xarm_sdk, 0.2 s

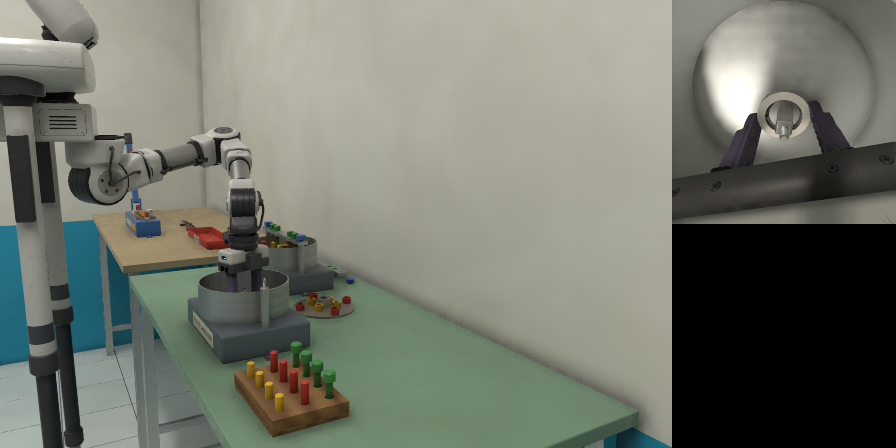R 541 -193 905, 0 0 -100, 88 47 -1, 54. Base. Camera 312 -1386 1290, 35 92 -17, 94 -35 1
arm.set_servo_cartesian([541.4, -193.2, 904.5, -179.7, 0.1, 118.0])
arm.set_gripper_position(417)
base.move(0.0, 0.0, 0.0)

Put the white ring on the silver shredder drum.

arm.set_servo_cartesian([541.4, -193.2, 899.5, -179.7, 0.3, 118.0])
arm.set_gripper_position(340)
base.move(-0.1, 0.0, 0.0)
